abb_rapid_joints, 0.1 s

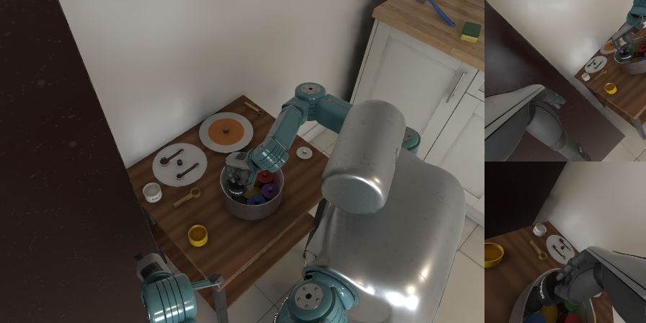R joints 92 21 -81 123 48 -110 101, 472 -53 153, 0 1 -100, 98 -19 0, 6, tips 15 36 124, 23 57 125, 6 57 125. L joints 73 96 -20 126 107 -84 17, 387 360 338, 0 0 -100, -94 34 0, 96, tips 15 12 123, 21 -106 124, 4 -106 125. Torso joints 205. Base. Camera 103 508 1116, 32 -52 -79, -85 -53 0
T_ROB_R: MoveAbsJ [92.1,21.4,-80.6,122.9,47.6,-110.2,101.0], vmax, fine, tool0;
T_ROB_R: g_MoveTo 6.0;
T_ROB_R: Set_thumb [15.1,35.9,123.6];
T_ROB_R: Set_index [23.4,57.1,125.3];
T_ROB_R: Set_middle [5.9,56.7,125.3];
T_ROB_L: MoveAbsJ [72.8,95.7,-20.3,126.2,106.6,-84.0,17.3], vmax, fine, tool0;
T_ROB_L: g_MoveTo 96.0;
T_ROB_L: Set_thumb [15.2,12.0,123.1];
T_ROB_L: Set_index [21.2,-105.7,124.2];
T_ROB_L: Set_middle [4.1,-106.2,125.3];
Set_torso [204.9];
Set_base [0.0,0.0,0.0];

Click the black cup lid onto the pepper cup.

T_ROB_R: MoveAbsJ [92.3,21.7,-81.4,122.3,47.8,-110.3,102.4], vmax, fine, tool0;
T_ROB_R: g_MoveTo 0.0;
T_ROB_R: Set_thumb [16.3,49.9,119.2];
T_ROB_R: Set_index [21.8,49.2,122.5];
T_ROB_R: Set_middle [5.7,49.4,122.1];
T_ROB_L: MoveAbsJ [72.8,95.7,-20.4,126.2,106.6,-83.9,17.3], vmax, fine, tool0;
